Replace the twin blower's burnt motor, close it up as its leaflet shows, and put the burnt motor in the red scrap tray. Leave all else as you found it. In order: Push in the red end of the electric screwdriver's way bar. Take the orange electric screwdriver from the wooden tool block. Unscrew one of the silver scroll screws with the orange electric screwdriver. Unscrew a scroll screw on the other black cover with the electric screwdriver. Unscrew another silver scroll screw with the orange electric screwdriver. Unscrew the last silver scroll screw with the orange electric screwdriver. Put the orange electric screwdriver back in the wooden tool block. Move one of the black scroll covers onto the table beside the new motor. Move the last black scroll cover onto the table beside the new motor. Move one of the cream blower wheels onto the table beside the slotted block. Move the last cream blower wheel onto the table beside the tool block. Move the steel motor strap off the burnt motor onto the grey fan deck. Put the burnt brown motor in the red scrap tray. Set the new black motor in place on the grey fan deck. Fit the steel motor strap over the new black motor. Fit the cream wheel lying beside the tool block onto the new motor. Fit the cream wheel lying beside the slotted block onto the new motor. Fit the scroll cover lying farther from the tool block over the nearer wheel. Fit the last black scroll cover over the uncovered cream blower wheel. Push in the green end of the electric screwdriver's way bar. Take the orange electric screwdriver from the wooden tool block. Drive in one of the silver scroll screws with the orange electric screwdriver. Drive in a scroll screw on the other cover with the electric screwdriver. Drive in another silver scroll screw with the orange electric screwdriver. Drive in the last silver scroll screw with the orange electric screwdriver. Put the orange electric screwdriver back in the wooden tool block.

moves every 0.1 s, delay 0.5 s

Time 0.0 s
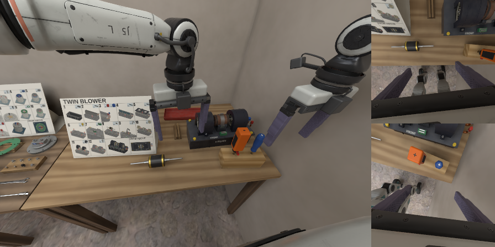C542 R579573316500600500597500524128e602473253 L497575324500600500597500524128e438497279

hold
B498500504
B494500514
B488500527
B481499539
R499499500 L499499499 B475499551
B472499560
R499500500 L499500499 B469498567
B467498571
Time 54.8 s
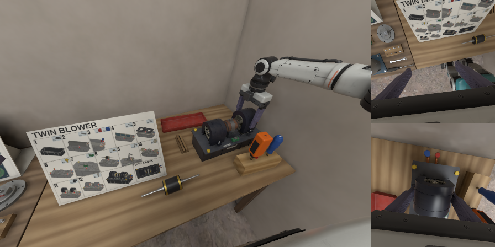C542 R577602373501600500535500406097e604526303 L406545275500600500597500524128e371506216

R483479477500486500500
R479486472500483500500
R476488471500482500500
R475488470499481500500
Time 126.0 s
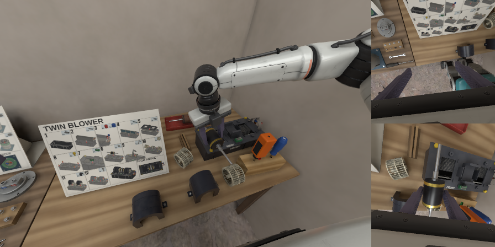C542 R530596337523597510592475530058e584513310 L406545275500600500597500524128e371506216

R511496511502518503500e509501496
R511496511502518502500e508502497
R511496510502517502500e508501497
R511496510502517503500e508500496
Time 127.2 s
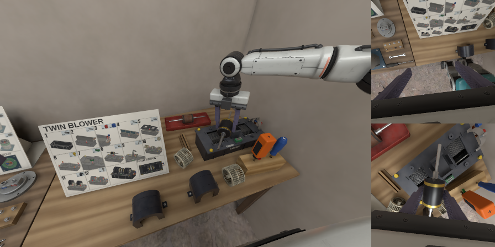C542 R546594351513599498586488451058e595516306 L406545275500600500597500524128e370506216

R511496511502518502500e505501497
R511496511502518503500e506502497
R511496511502517503500e505500497
R511497511502516503500e504500498
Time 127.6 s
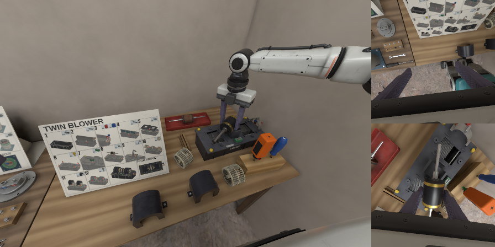C542 R551594356507600497570493429058e598517305 L406545275500600500597500524128e370506216

R510499510502515502500e504502498
R506503506501510501500e502503499
R502505503500505501500e500501500
R500502501
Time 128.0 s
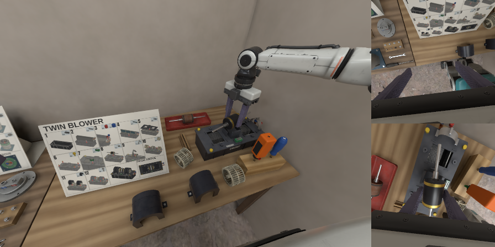C542 R556593361503600498547497412058e601518303 L406545275500600500597500524128e370506216

R500499500
hold
R500497499
R500497499
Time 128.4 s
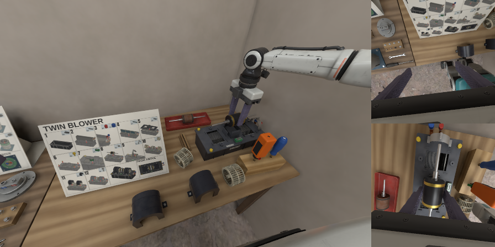C542 R560595364500600500530500405058e602519303 L406545275500600500597500524128e370506216

R500501499
R500505499
R500506499500500501500
R499506500
R499505499
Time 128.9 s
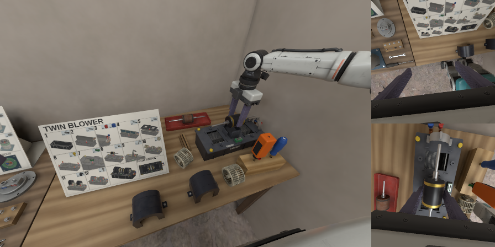C542 R560596365499600500529500404058e602519303 L406545275500600500597500524128e370506216

R500505499
R500504500
R500504500
R500504500
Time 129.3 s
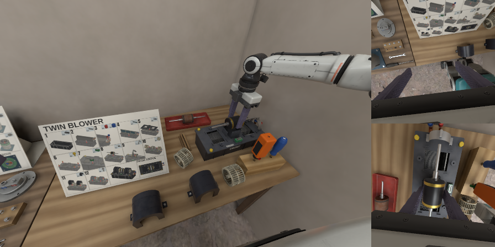C542 R560599364498600500529500404058e603521303 L406545275500600500597500524128e370506216

R500503499
R499500499
hold
hold
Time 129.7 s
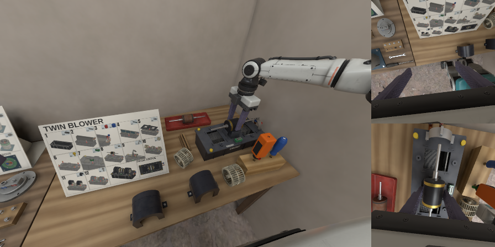C542 R560603364498600500529500404058e603522303 L406545275500600500597500524128e370506216

R500498500
R500501500500500500511
hold
hold
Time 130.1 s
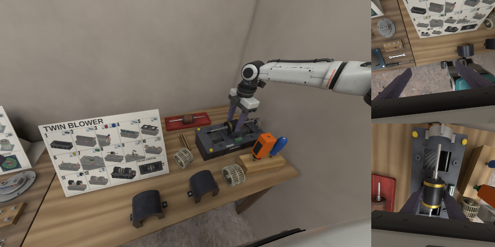C542 R560604364499600500529500404058e603523303 L406545275500600500597500524128e370506216

hold
hold
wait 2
R500494499
R501487500
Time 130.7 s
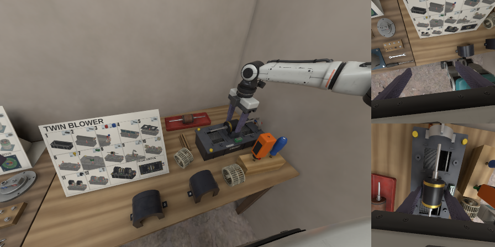C542 R560605365498600500529500404069e603523304 L406545276500600500597500524128e370506216

R502477501
R505470502500500500491
R516469505e503488495
R528474509500500499478
R538487512
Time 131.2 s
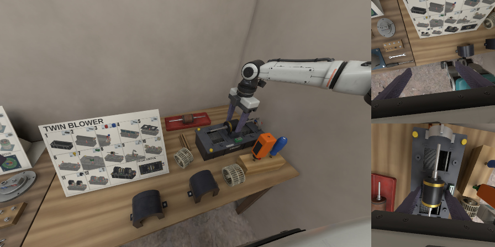C542 R560603364498600500529500404069e603523303 L406545275500600500597500524128e370506216

R545499515500499499483
R549506517
R548508517500499499493
R539512513e498504502
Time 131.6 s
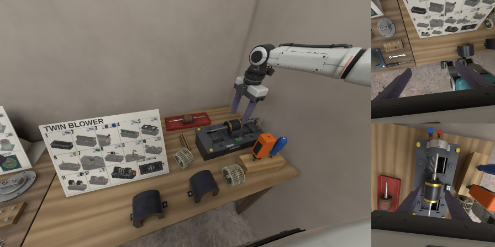C542 R565591366499600500529501404062e604519302 L406545276500600500597500524128e371506216

R528514510e498506502
R515513506e499506502
R506512502
R501506501
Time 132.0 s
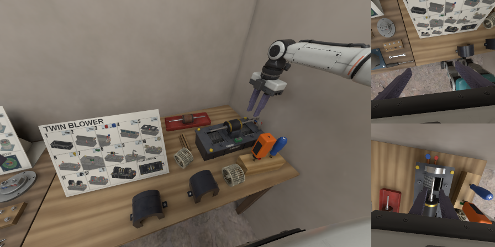C542 R585590373499600500530500405027e606521300 L406545276500600500597500524128e370506216

hold
R500500500
hold
R500501500
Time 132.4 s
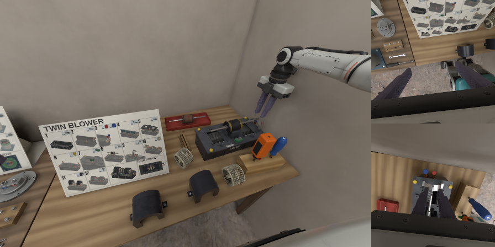C542 R596596376500600500531500405027e605524302 L406545276500600500597500524128e370506216

R500506500
R500511500
R500514500
R500513501
R500507501
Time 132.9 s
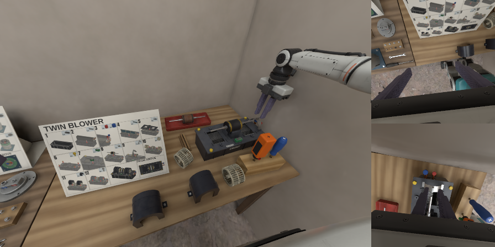C542 R596597376500600500531500405027e606524302 L406545276500600500597500524128e370506216

R499502500
hold
R500500500500500500473
hold
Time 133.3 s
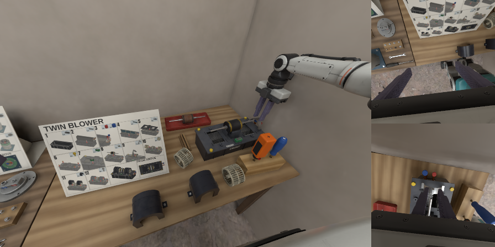C542 R596602376500600500531500405027e606526302 L406545276500600500597500524128e370506216

R500500500
hold
hold
hold
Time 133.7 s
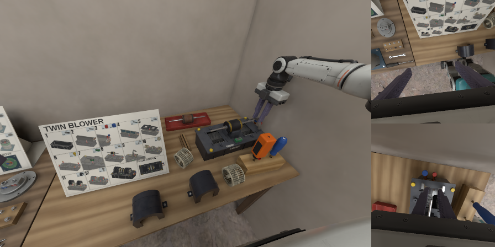C542 R596603376500600500531500405027e606527302 L406545276500600500597500524128e370506216

R500498500
R500495500
R500490500
R500486500
R500480500
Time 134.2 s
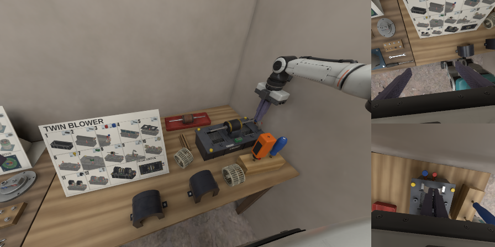C542 R596603376500600500531500405005e605527302 L406545276500600500597500524128e370506216

R500472500
R500472500
R500480500
R500490500
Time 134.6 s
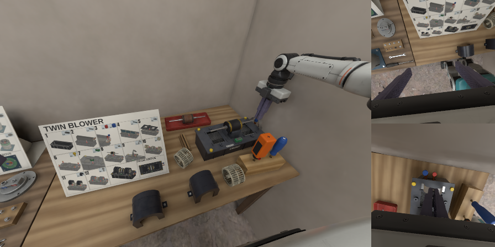C542 R596600376500600500531500405005e606526302 L406545276500600500597500524128e370506216

R500496500
hold
hold
hold
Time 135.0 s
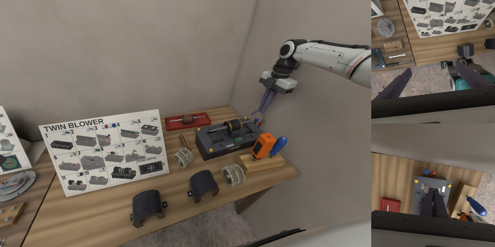C541 R596589376500600500531500405005e605522302 L406545276500600500597500524128e370506216

R500495500
R498489499
R491483497e499490497
R482482494e499489497
R468488489e501490495
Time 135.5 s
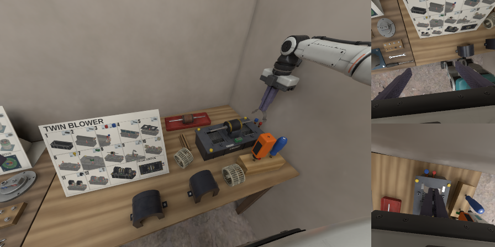C542 R596587376500600500531500405005e605521302 L406545276500600500597500524128e370506216

R457496485500500500500
R452500484
R452501484
R456503485
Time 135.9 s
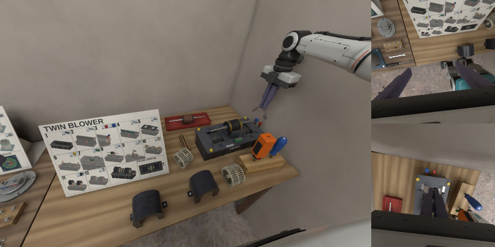C542 R594583376500600500531500405005e605519301 L406545275500600500597500524128e370506216

R462507487500500500500e492496504
R475514492e494499504
R488520496e498504503
R497520499
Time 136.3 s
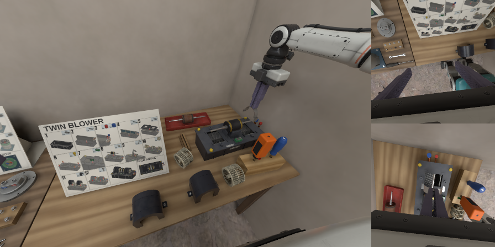C542 R577580370501600501531500405005e605516300 L406545276500600500597500524128e370506216

R500515500
R501507500
hold
R500500500
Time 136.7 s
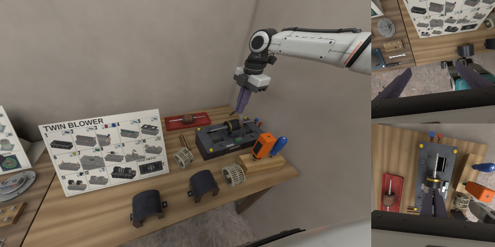C542 R561583365501600501531500405005e602515302 L406545276500600500597500524128e371506216

hold
hold
R500503500
R500506500
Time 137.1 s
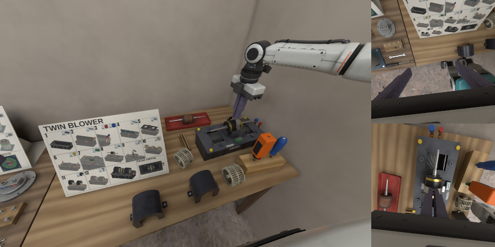C542 R560590365501600501531500405005e602517302 L406545276500600500597500524128e370506216

R501508500
R501507500
R500504500
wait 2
R500502500
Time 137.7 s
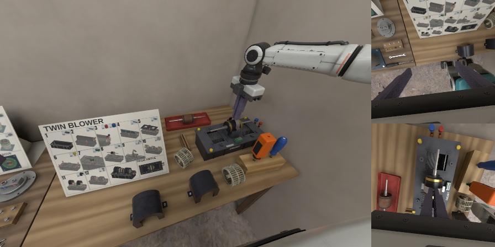C542 R560591365501600501531500405005e602518303 L406545276500600500597500524128e370506216

R500505500
R500507500
R500507500
R500506500
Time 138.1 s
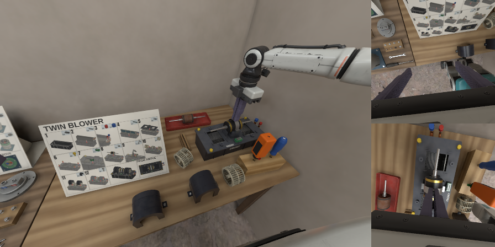C542 R560593365501600501531500405005e602518303 L406545276500600500597500524128e370506216

R500508500
hold
hold
R501506500
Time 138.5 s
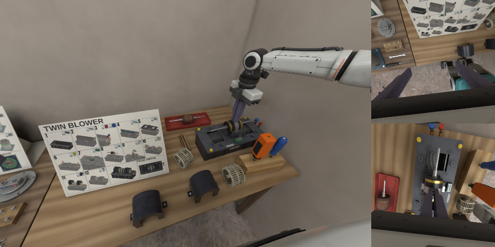C542 R560595365501600501531501405005e602519303 L406545276500600500597500524128e370506216

R501503500
R500501500
R500499500
R500498500
hold
R500499500
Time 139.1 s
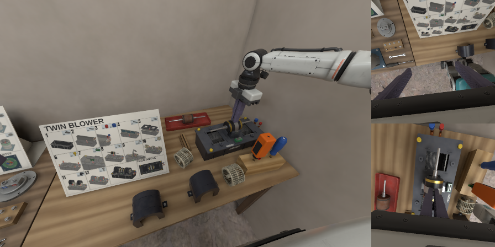C541 R560595365501600501531501405005e602519303 L406545276500600500597500524128e371506216

hold
R500499500
R500495500
R500490500
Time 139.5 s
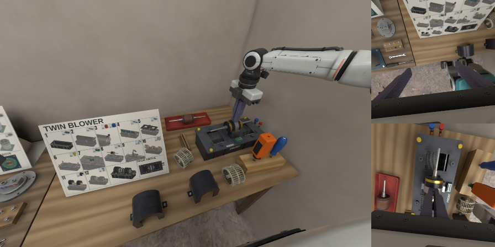C542 R560595365501600501531500405005e602519303 L406545275500600500597500524128e370506216

R500489500
R500490500
R500494500
hold
hold
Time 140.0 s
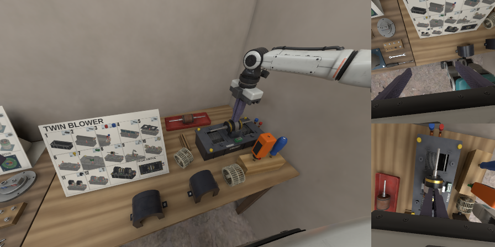C542 R560594365501600501531500405005e602519303 L406545276500600500597500524128e370506216

R500502500
R500504500
R500505500
R501506500
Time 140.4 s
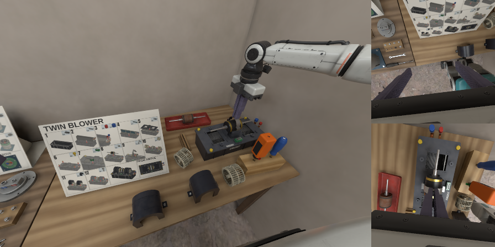C542 R560590365501600501531500405005e602518303 L406545276500600500597500524128e370506216

R501506500
R500505500
hold
hold
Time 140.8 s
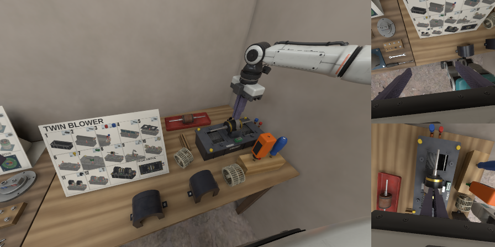C542 R560591365501600501531500405005e602518303 L406545276500600500597500524128e370506216

hold
R500502500
R500505500e498498501
R500507500
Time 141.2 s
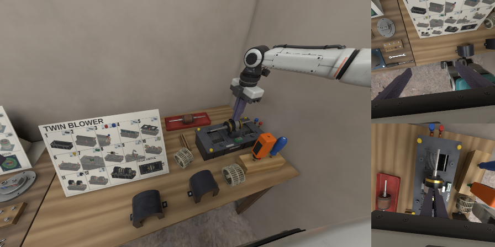C542 R560593365501600501531500405005e602519303 L406545276500600500597500524128e370506216

R499507500
R500508500
R501509500
R501510500
R501509500
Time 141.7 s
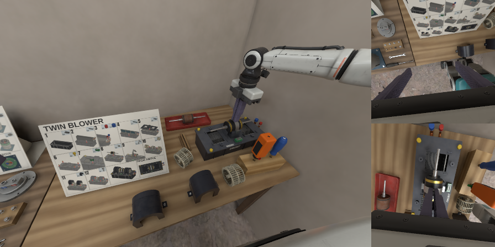C542 R560595365501600501531500405005e602519303 L406545275500600500597500524128e370506216

R501507500
R501504500
R501501500499500500500
R501499500
R500498500
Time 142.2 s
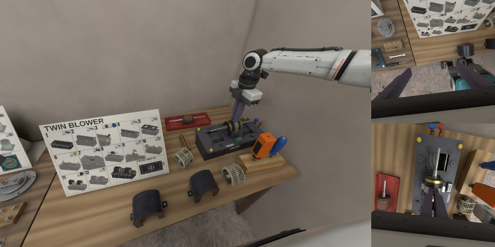C541 R560595365501600501531501405005e602519304 L406545276500600500597500524128e371506216

hold
R500499500
hold
R500499500
R500495500
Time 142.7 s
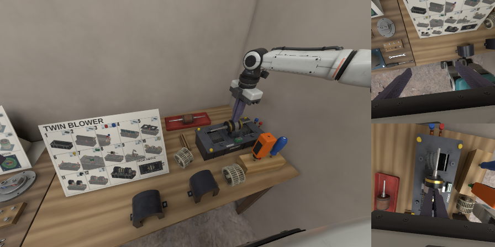C542 R560595365501600500531500405005e602519303 L406545275500600500597500524128e371506216

R500491500
R500489500
R500489500
R500493500
hold
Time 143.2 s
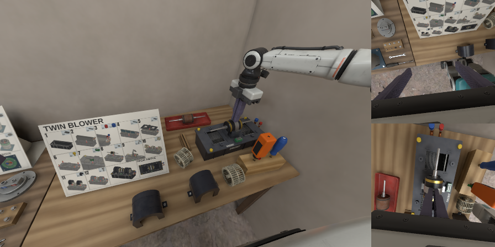C542 R560594365501600500531500405005e602519303 L406545276500600500597500524128e370506216

hold
R500502500
R500504500
R500506500
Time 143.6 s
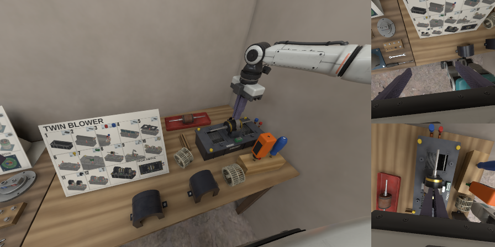C542 R560590365501600500531500405005e602517303 L406545276500600500597500524128e370506216

R500506500
R500506500
R500505500
hold
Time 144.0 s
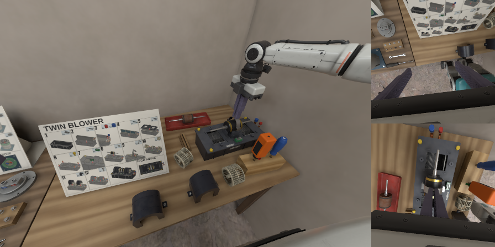C542 R560590365501600500531500405005e602517303 L406545276500600500597500524128e371506216

hold
hold
R500503500
R500506500
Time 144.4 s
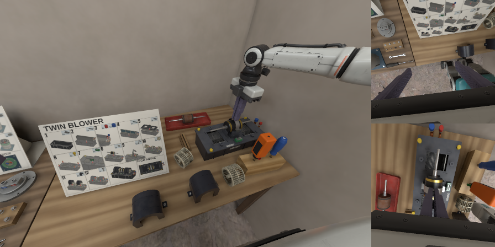C542 R560593365501600500531500405005e602518303 L406545276500600500597500524128e370506216

R500507500
R500507500
R501508500
R501510500
R501511500
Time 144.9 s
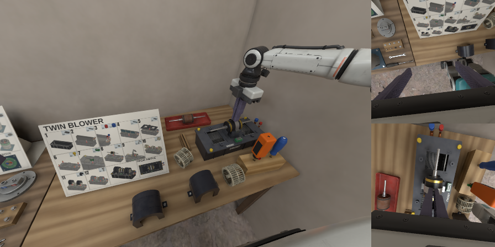C542 R560594365501600500531500405005e602519303 L406545276500600500597500524128e370506216

hold
R501507500
R501504500
R500501500e499496500
